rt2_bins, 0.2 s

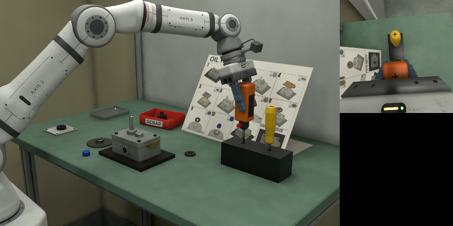R 695 -285 186, 3 -37 -93, -100 -8 0, 42. Camera -182 -963 491, 63 72 -29, 75 -66 -2

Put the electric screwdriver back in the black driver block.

0 128 128 118 128 128 128 181
